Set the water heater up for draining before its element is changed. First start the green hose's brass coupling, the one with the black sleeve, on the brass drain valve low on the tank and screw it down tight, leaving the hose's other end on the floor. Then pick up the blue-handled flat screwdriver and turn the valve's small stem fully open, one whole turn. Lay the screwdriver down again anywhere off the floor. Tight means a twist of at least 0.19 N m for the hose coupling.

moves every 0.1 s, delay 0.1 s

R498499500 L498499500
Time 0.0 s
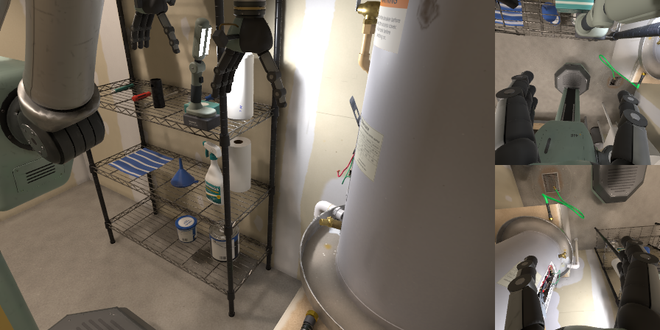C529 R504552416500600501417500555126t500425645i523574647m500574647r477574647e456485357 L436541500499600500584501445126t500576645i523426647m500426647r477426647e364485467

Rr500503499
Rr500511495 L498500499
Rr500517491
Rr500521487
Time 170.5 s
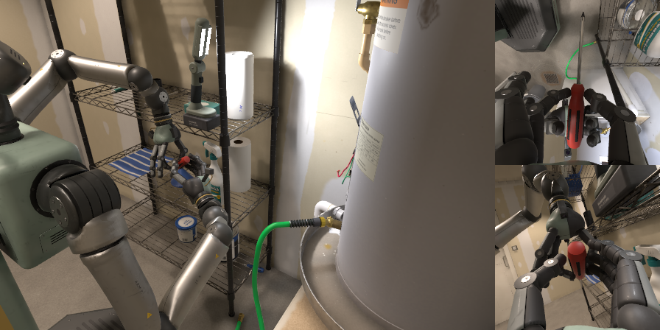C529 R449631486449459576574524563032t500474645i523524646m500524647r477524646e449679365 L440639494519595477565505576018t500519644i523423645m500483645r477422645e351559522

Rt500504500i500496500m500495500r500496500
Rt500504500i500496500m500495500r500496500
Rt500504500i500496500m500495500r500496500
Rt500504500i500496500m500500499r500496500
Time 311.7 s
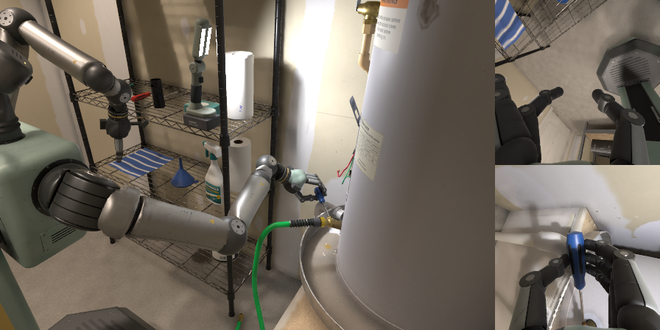C529 R568671501582557506557418507018t500481644i523516646m500517646r477518646e489645412 L390628499474595518536527411045t500533645i523397629m500470646r477399631e339527495

R503499489499503520500
R503498489499503520500
R503499489499503520500
R502500489498503520500
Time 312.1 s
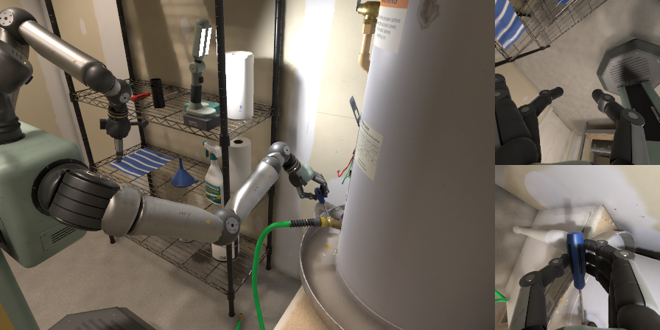C529 R568671501563577504577436505018t500481644i523516646m500517646r477518646e484645421 L390628499474595518536527411045t500533645i523397629m500470646r477399631e339527495

R502499490498503521500
R502499490499503521500
R502499490499503520500
R501499490499502515500
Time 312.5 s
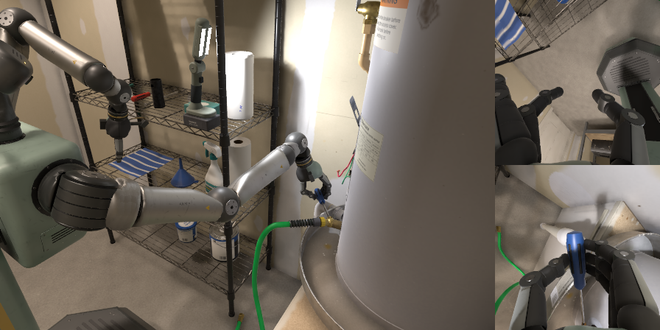C529 R568672501540592502592460504018t500481644i523516646m500517646r477518646e484635433 L390628499474595518536527411045t500533645i523397629m500470646r477399631e339527495

R499498490499501508500
hold
hold
hold
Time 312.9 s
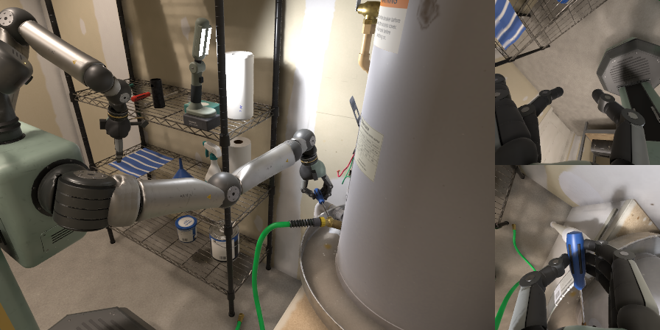C529 R568672501531595502595469503018t500481644i523516646m500517646r477517646e485626437 L390628499474595518536527411045t500533645i523397629m500470646r477399631e339527495

R500500492500501496500
R499501494500500488500
R498501495499499484500
R498501496499499483500
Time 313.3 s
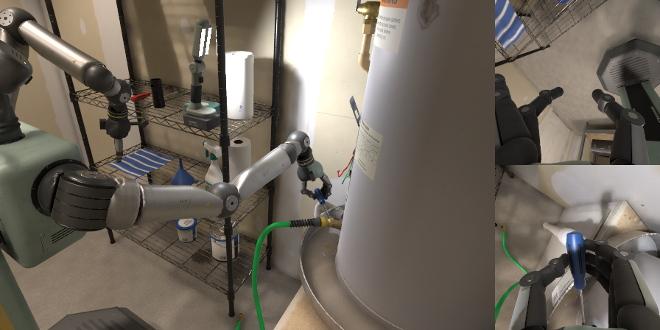C529 R568672501543590502590457504018t500481644i523516646m500517646r477518646e484632434 L390627499474595518536527411045t500533645i523397629m500470646r477399631e339527495

R499500497500499482500
R499501497500499482500
R498501498500499482500
R498501499500499482500
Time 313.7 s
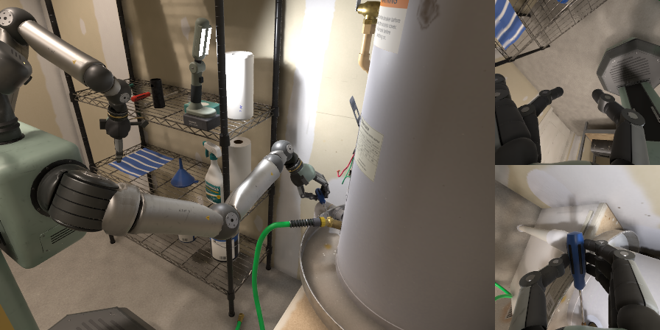C529 R569672501565576502576435505018t500481644i523516646m500517646r477517646e484643424 L390627499474595518536527411045t500533645i523397629m500470646r477399631e339527495

R497500499500498482500
R497500499500498482500
R497500500500498481500
R497500500501498481500
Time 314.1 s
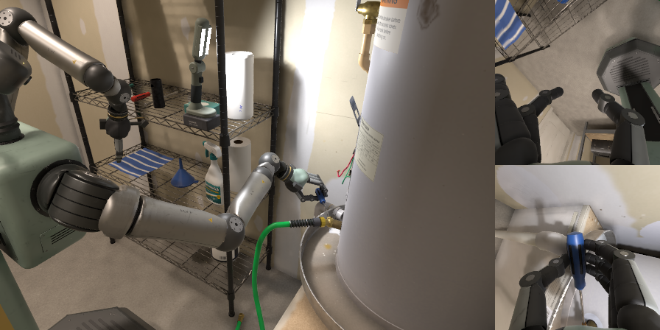C529 R569672501583555504555417507018t500481644i523516646m500517646r477518646e488644415 L390627499474595518536527411045t500533645i523397629m500470646r477399631e339527495

R497500498501497481500
R497500498501497481500
R496500498500498482500
R496500499500498481500
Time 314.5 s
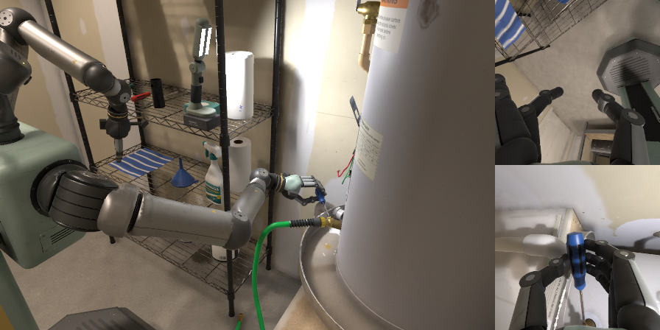C529 R568672501595530508530405507018t500481644i523516646m500517646r477518646e492639411 L390627499474595518536527411045t500533645i523397629m500470646r477399631e339527495

R497500499501498486500
R498499499
hold
hold
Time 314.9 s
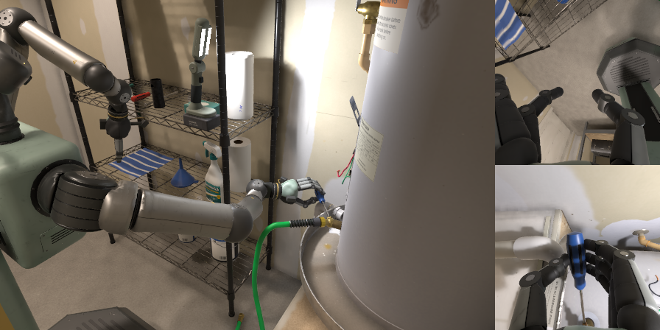C529 R568671501598515510514401507018t500481644i523516646m500517646r477518646e493636414 L390627499474595518536527411045t500533645i523397629m500470646r477399631e339527495

R499499499
R499499497
R499498494
R499498493499501505500
R501498493499503513500
R502497492499503517500
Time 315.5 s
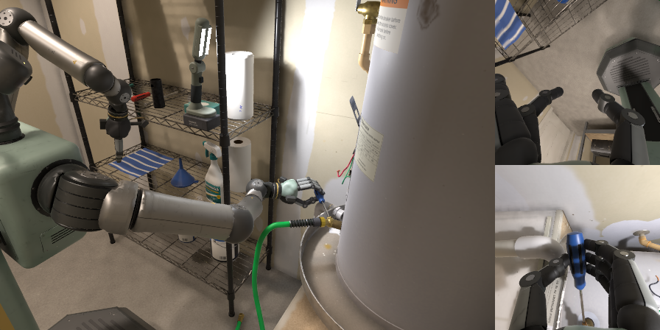C529 R567672501598518510517402507018t500481644i523516646m500517646r477518646e493636413 L390628499474595518536527411045t500533645i523397629m500470646r477399631e339527495

R503496492499503518500
R504496490499504518500
R504496490499504519500
R504497490498504519500
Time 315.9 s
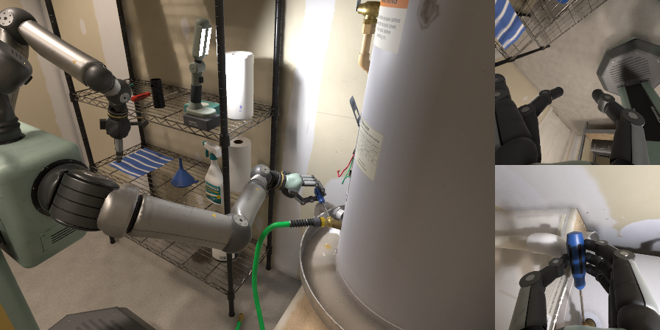C529 R568671501590542507542410507018t500481644i523516646m500517646r477518646e491642410 L390628499474595518536527411045t500533645i523397629m500470646r477399631e339527495

R504497490498504520500
R503498489499503519500
R502498489499503519500
R503498489498503520500
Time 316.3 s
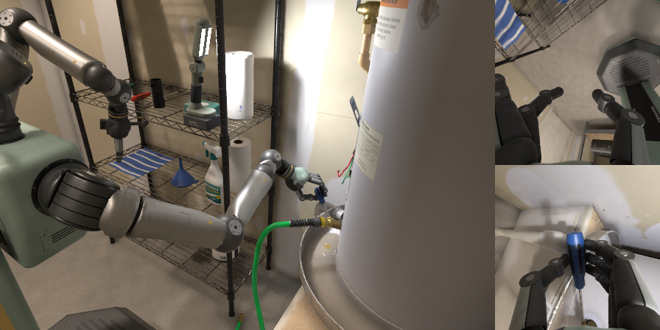C529 R568671501576565505565424507018t500481644i523516646m500517646r477517646e486646416 L390628499474595518536527411045t500533645i523397629m500470646r477399631e339527495

R503498489498503520500
R502499489499503521500
R502499490499503521500
R502498490498503521500
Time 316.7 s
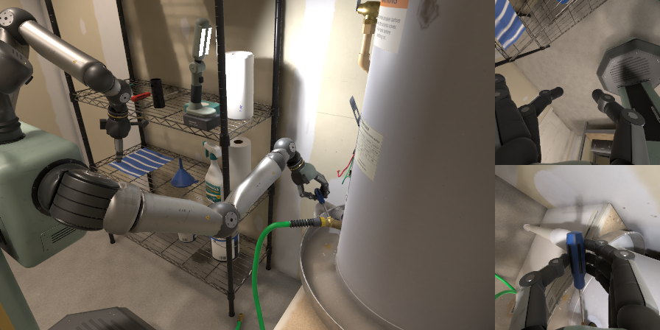C529 R568672501555583503583445505018t500481644i523516646m500517646r477517646e483642427 L390628499474595518536527411045t500533645i523397629m500470646r477399631e339527495

R502498490498503520500
R501498490499503515500
hold
R500499490
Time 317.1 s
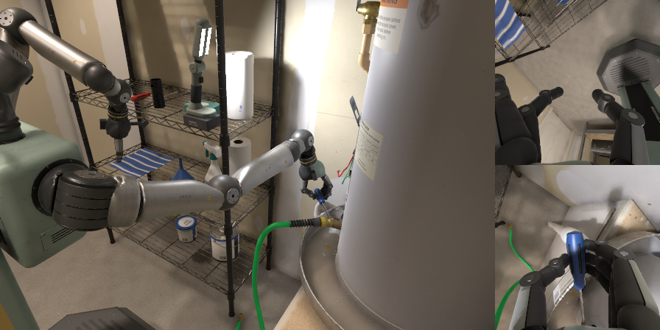C529 R568672501532595501595468503018t500481644i523516646m500517646r477517646e485626437 L390628499474595518536527411045t500533645i523397629m500470646r477399631e339527495

hold
hold
R500499492500500496500
R499500494500500489500
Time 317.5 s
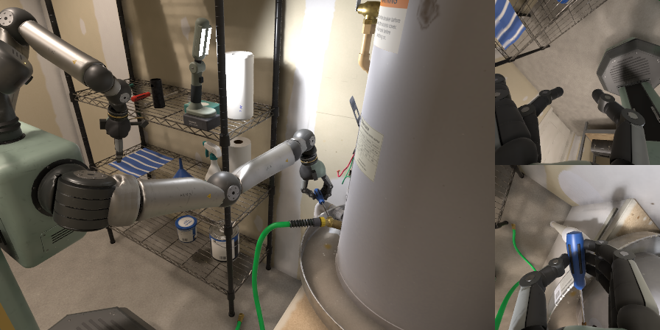C529 R568672501532595501595468503018t500481644i523516646m500517646r477517646e485625437 L390628499474595518536527411045t500533645i523397629m500470646r477399631e339527495

R498501495499499484500
R499500496499499482500
R499500497500499482500
R499499497501499482500
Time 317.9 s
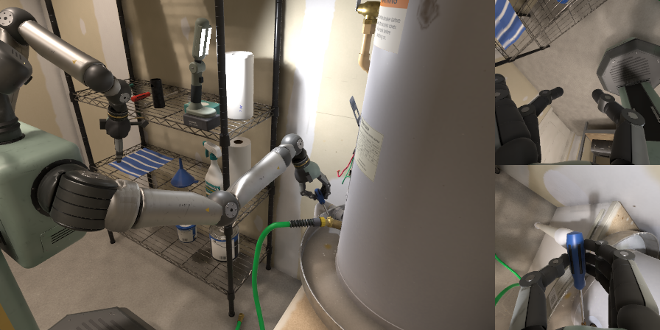C529 R569672501551586501586449505018t500481644i523516646m500517646r477517646e483639430 L390627499474595518536527411045t500533645i523397629m500470646r477399631e339527495

R498500499500499482500
R498500499500498482500
R498500499500498481500
R497500499500498482500
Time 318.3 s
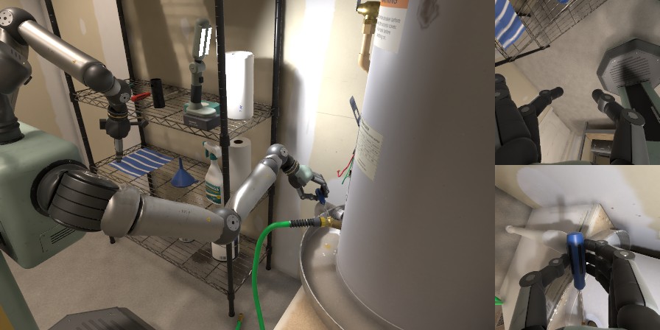C529 R569672501572569503569428506018t500481644i523516646m500517646r477517646e485645420 L390627499474595518536527411045t500533645i523397629m500470646r477399631e339527495

R497499500501498482500
R497499500501498481500
R497500498501497481500
R497500498500497482500
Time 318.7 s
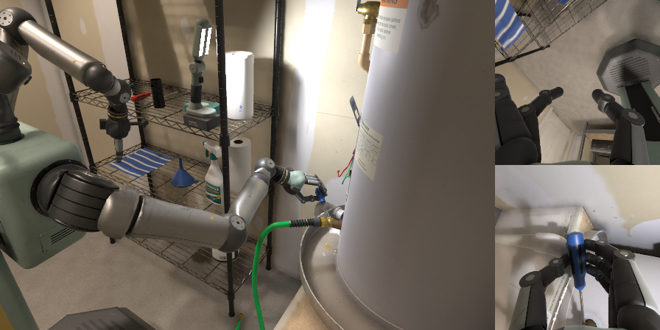C529 R569672501589546505546411507018t500481644i523516646m500517646r477517646e490643413 L390627499474595518536527411045t500533645i523397629m500470646r477399631e339527495

R497500498500497482500
R497499499501498481500
R497500499501498486500
hold
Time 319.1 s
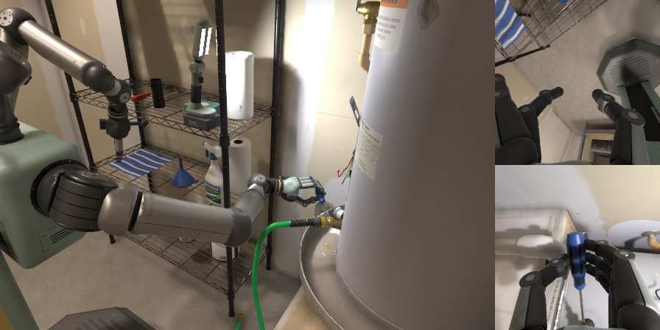C529 R568672501597520509520402507018t500481644i523516646m500517646r477517646e493637413 L390627499474595518536527411045t500533645i523397629m500470646r477399631e339527495

hold
hold
R499498497
R499498495
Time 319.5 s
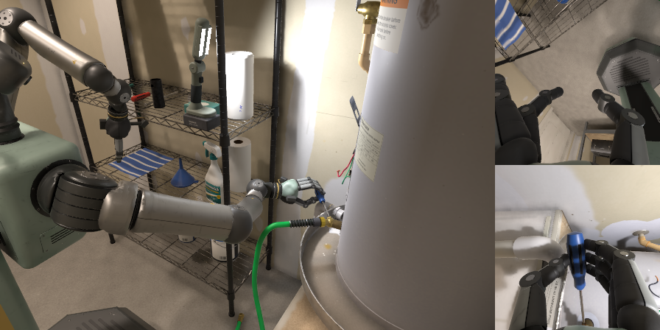C529 R568671501598515511515401507018t500481644i523516646m500517646r477517646e493637414 L390627499474595518536527411045t500533645i523397629m500470646r477399631e339527495

R500498493499501505500
R500498493499503513500
R502496493499504517500
R502496492499503518500
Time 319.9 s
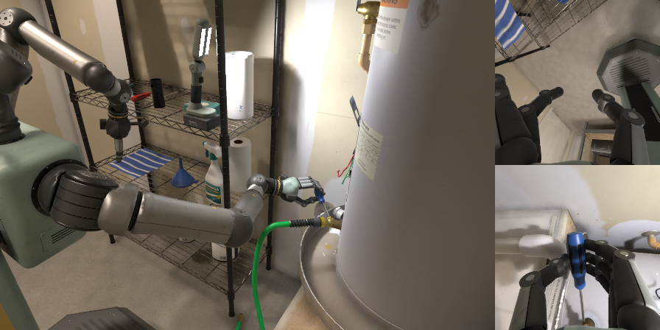C529 R567672501596527509526404508018t500481644i523516646m500517646r477518646e493638411 L390628499474595518536527411045t500533645i523397629m500470646r477399631e339527495

R503496490499504519500
R504496490499504519500
R504497490499504518500
R504497490499504519500
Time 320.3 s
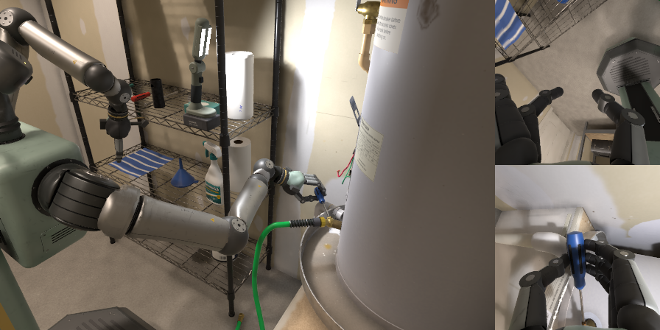C529 R568671501585552506551414507018t500481644i523516646m500517646r477518646e490644411 L390628499474595518536527411045t500533645i523397629m500470646r477399631e339527495

R503497489498503519500
R502497489499503520500
R503498489499504520500
R503498489498504520500
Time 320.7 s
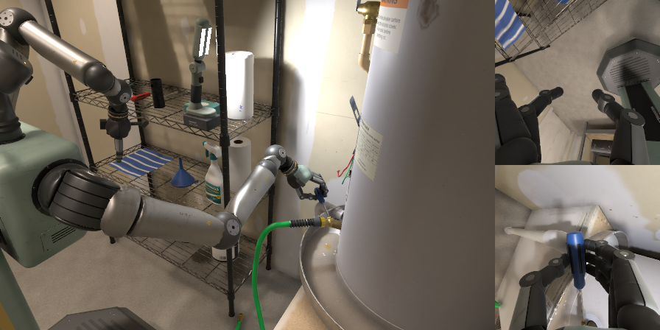C529 R568671501569573504572431506018t500481644i523516646m500517646r477517646e485646419 L390628499474595518536527411045t500533645i523397629m500470646r477399631e339527495

R503499489498503521500
R502499490499503521500
R502499490499503520500
R502498490499503521500
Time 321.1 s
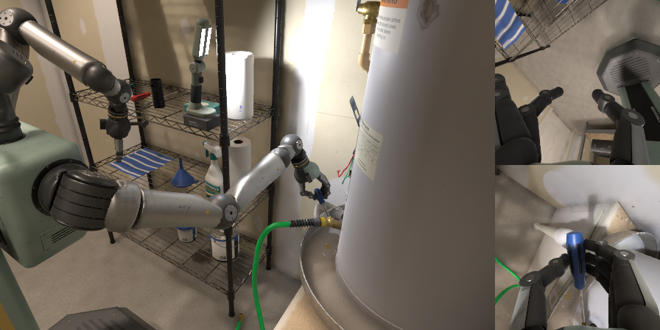C529 R568672501546589502589454504018t500481644i523516646m500517646r477518646e483639430 L390628499474595518536527411045t500533645i523397629m500470646r477399631e339527495

R501498490499503516500
hold
hold
hold
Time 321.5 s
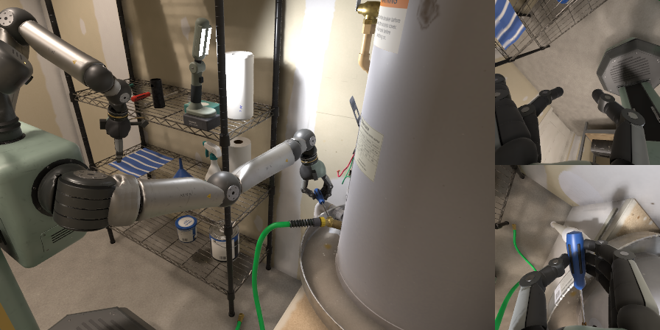C529 R568672501531595501595469503018t500481644i523516646m500517646r477518646e485625437 L390628499474595518536527411045t500533645i523397629m500470646r477399631e339527495

hold
R499499492499500497500
R499499494499500489500
R499500495500499484500
R499500496500499482500
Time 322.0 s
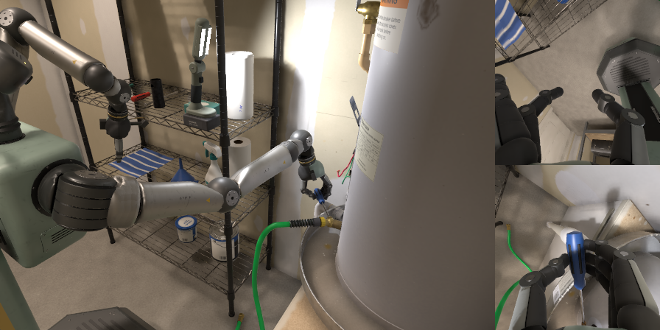C529 R568672501539592501592461504018t500481644i523516646m500517646r477517646e484631435 L390628499474595518536527411045t500533645i523397629m500470646r477399631e339527495

R498500497500499482500
R498499497500499482500
R498500498500499482500
R498500499500499482500
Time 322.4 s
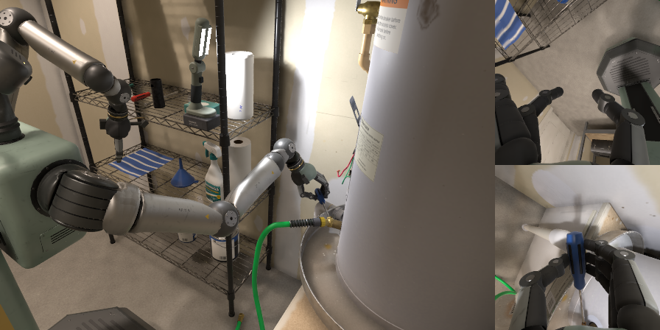C529 R568672501562578502578438505018t500481644i523516646m500517646r477517646e483643425 L390627499474595518536527411045t500533645i523397629m500470646r477399631e339527495

R498500499500498481500
R498500499500498481500
R497500500500498481500
R497499500501498481500
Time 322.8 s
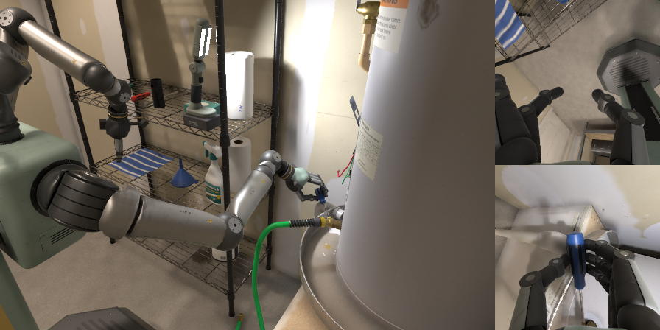C529 R569672501581559504558419507018t500481644i523516646m500517646r477517646e487645416 L390627499474595518536527411045t500533645i523397629m500470646r477399631e339527496

R497499499501497481500
R497500498500497481500
R497500498500498482500
R497499498501498482500
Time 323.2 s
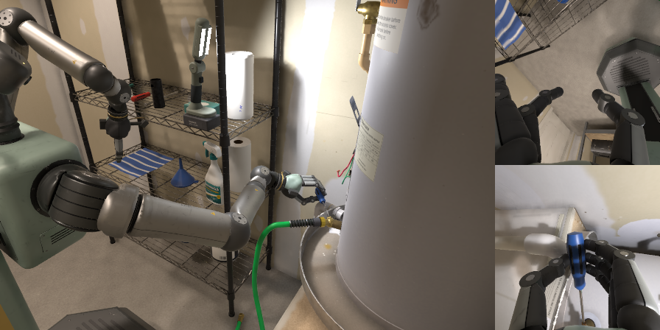C529 R568672501594534507533406508018t500481644i523516646m500517646r477517646e492640412 L390627499474595518536527411045t500533645i523397629m500470646r477399631e339527496

R497499498501498486500
R498499499500499493500
hold
R498498499
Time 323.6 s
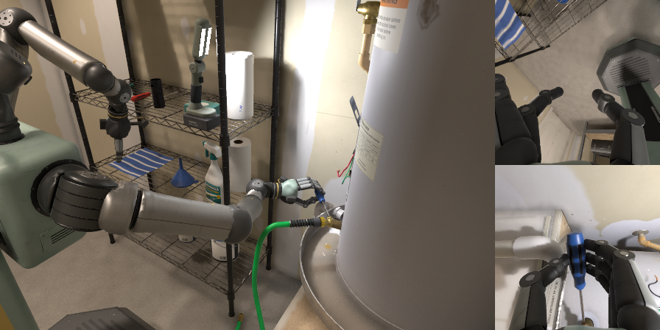C529 R568671501598515510514401507018t500481644i523516646m500517646r477517646e492637414 L390628499474595518536527411045t500533645i523397629m500470646r477399631e339527495

hold
R499498497
R499498494
R499499493499501505500
R501499493499502512500
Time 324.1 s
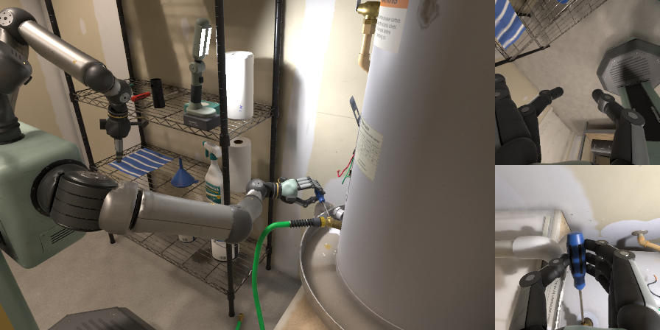C529 R567671501598515511514401507018t500481644i523517646m500517646r477517646e493637414 L390628499474595518536527411045t500533645i523397629m500470646r477399631e339527495

R502497492499503516500
R502496492498504518500 L499499499
R503497490498504519500
R504497490499504519500
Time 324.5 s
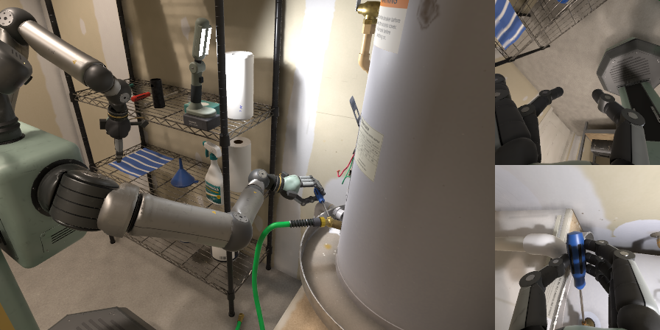C529 R567671501593535508535407508018t500481644i523516646m500517646r477517646e492640410 L390628499474595518536527411045t500533645i523397629m500470646r477399631e339527495

R504497490499504519500 L499499498
R504497489498503519500
R503499489498503520500
R503498489499503520500
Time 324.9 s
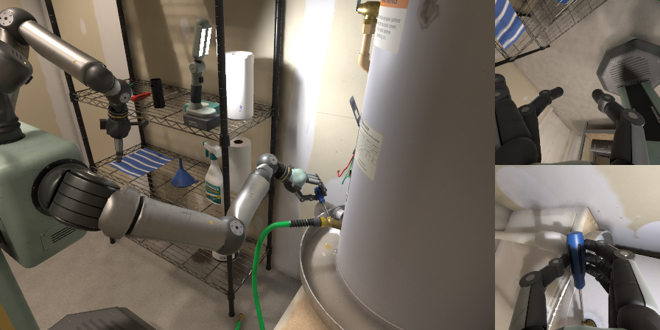C529 R568671501580559506559419507018t500481644i523516646m500517646r477517646e487646414 L390628499474595518536527411045t500533645i523397629m500470646r477399631e339527495

R503498489499503520500
R503498489498503520500
R502499489498503520500
R502500490498503521500
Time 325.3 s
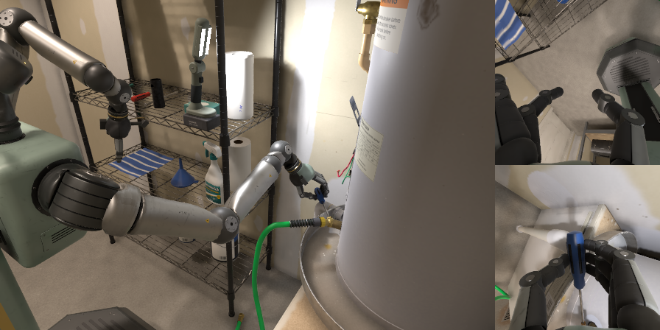C529 R568671501561579504579439506018t500481644i523516646m500517646r477517646e483644424 L390628499474595518536527411045t500533645i523397629m500470646r477399631e339527495

R502499490499503521500
R502499490499503521500
R501499490499503516500
hold
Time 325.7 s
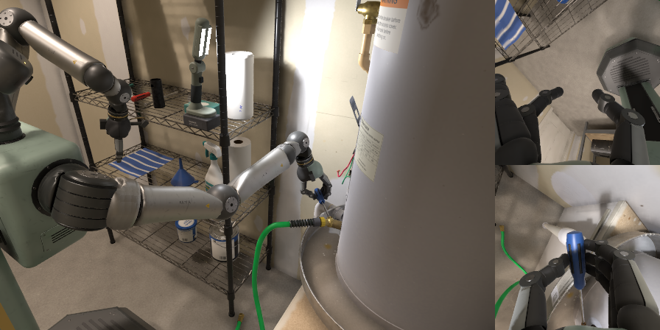C529 R568672501537593502593463504018t500481644i523516646m500517646r477517646e484631435 L390628499474595518536527411045t500533645i523397629m500470646r477399631e339527495

hold
R499500490499500502500
hold
hold
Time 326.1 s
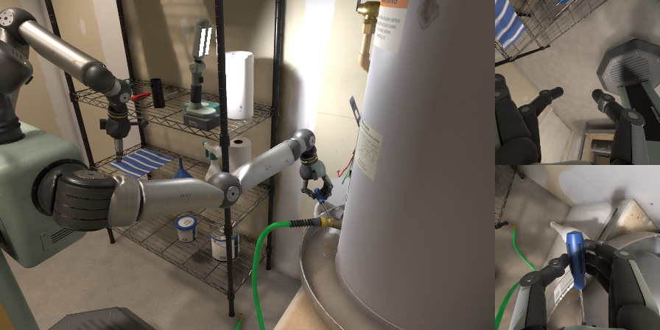C529 R568672501531595501595469504018t500481644i523516646m500517646r477517646e484626437 L390628499474595518536527411045t500533645i523397629m500470646r477399631e339527495

R500499492499501497500
R499500494499500489500
R498501495500499484500
R498501496500499483500
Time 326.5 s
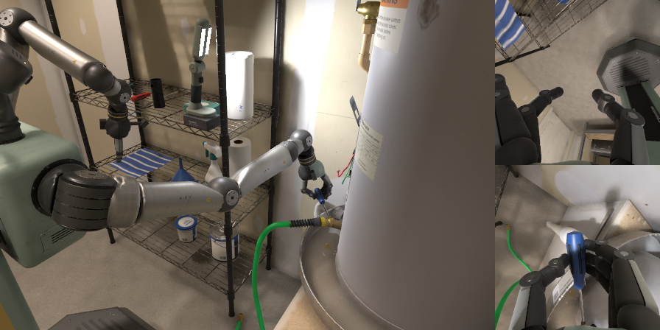C529 R568672501539592501592461504018t500481644i523516646m500517646r477517646e484631435 L390628499474595518536527411045t500533645i523397629m500470646r477399631e339527495

R499501496500499482500
R498501497500499482500
R498501499500499482500
R498500499500499482500
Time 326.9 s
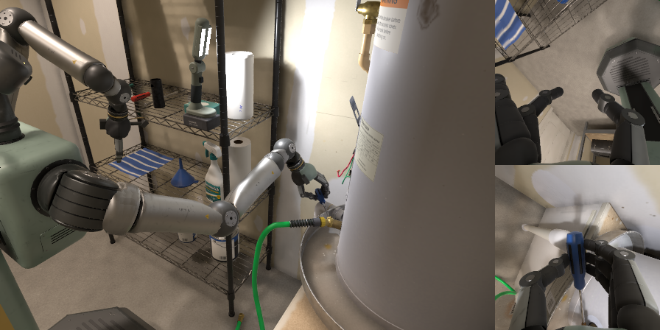C529 R569672501562579502578438505018t500481644i523516646m500517646r477517646e483643425 L390627499474595518536527411045t500533645i523397629m500470646r477399631e339527495

R498500499500498481500
R497501499500498481500
R497500499500498482500
R497500500500497482500
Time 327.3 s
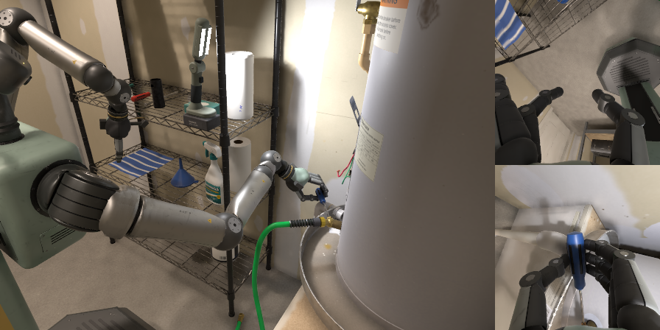C529 R569672501581559504558419507018t500481644i523516646m500517646r477517646e487645416 L390627499474595518536527411045t500533645i523397629m500470646r477399631e339527496

R497500499501497481500
R496500498501498481500
R497500498501498481500
R497500498501497481500
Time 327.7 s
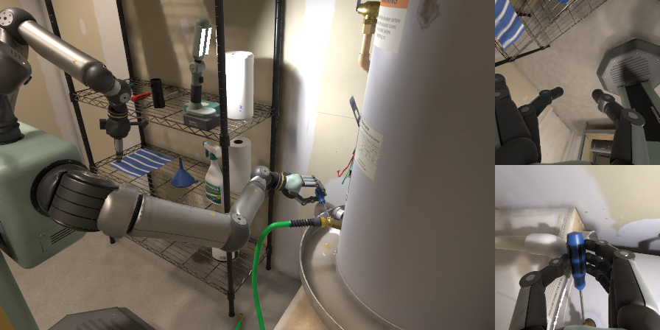C529 R568672501594534507533406508018t500481644i523516646m500517646r477518646e491641412 L390627499474595518536527411045t500533645i523397629m500470646r477399631e339527496

R497499498500498486500
hold
hold
hold
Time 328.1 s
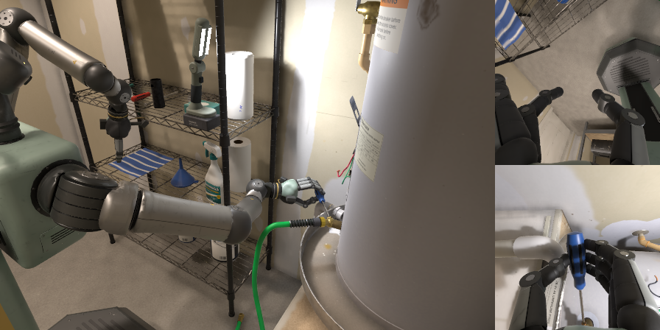C529 R568671501598515510514401508018t500481644i523517646m500517646r477517646e492638414 L390628499474595518536527411045t500533645i523397629m500470646r477399631e339527496

R499499497
R499499495
R499498493499501505500
R500498493499502512500
R502497492499503517500
